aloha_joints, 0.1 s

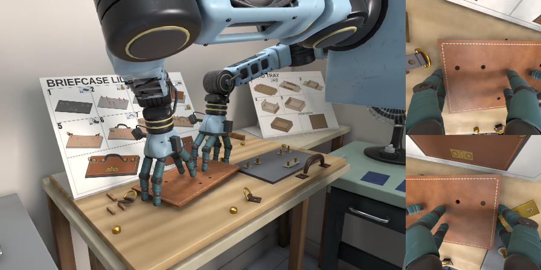R joints 83 -10 -106 71 -89 64 -20, 394 161 43, -3 17 -99, 20 -97 -17, 87, tips 18 -55 131, 19 48 132, -19 48 132, -19 -55 131. L joints 66 87 -90 122 -99 64 -43, 361 326 43, 3 -14 -99, 20 -97 14, 109, tips 19 66 131, 19 -60 134, -19 -60 134, -19 66 131. Torso joints 722. Base. Camera -135 660 314, 72 -64 -26, -67 -75 -1
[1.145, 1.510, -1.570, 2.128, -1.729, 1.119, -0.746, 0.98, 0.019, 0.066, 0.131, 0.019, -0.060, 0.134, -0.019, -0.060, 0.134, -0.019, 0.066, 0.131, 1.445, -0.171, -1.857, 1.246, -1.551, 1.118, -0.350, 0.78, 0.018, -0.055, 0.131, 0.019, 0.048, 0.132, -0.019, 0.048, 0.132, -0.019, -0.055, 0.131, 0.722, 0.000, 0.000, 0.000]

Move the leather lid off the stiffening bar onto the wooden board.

[1.161, 1.533, -1.550, 2.147, -1.702, 1.144, -0.758, 0.95, 0.019, 0.066, 0.131, 0.019, -0.057, 0.135, -0.019, -0.056, 0.135, -0.019, 0.066, 0.131, 1.470, -0.152, -1.841, 1.279, -1.541, 1.133, -0.342, 0.75, 0.018, -0.056, 0.131, 0.019, 0.045, 0.132, -0.019, 0.044, 0.132, -0.019, -0.055, 0.132, 0.722, 0.000, 0.000, 0.000]
